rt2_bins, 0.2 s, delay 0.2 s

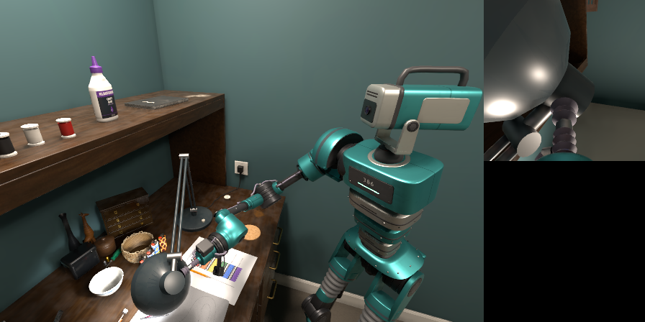R 622 -68 255, 92 38 -5, -38 91 -14, 40. Camera 669 345 737, -41 -81 -42, -90 44 1

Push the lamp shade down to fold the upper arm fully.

0 105 113 140 128 128 128 0
